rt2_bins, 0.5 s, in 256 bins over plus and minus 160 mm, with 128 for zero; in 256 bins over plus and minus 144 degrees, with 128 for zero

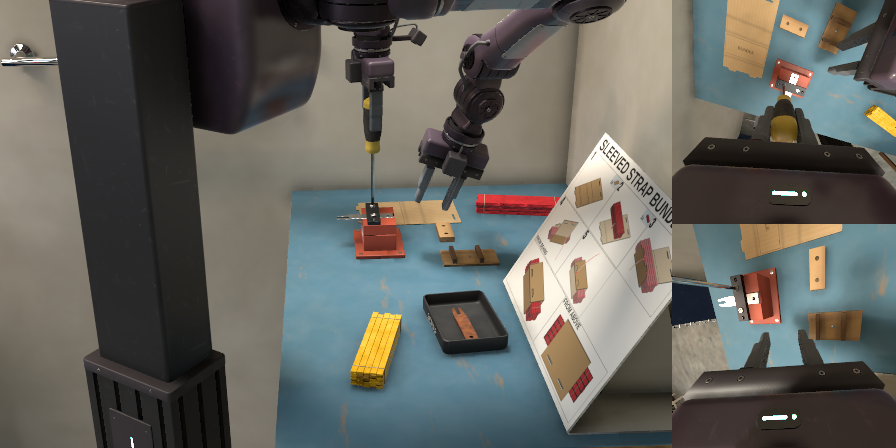R 464 -130 118, -1 37 -93, 53 -78 -32, 40. L 476 1 237, 0 0 -100, -66 -75 0, 29. Base. Camera -843 -795 707, 76 51 -40, 55 -84 -2

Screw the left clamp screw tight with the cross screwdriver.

0 128 128 128 128 128 128 162 127 128 124 128 128 92 255 128 128 128
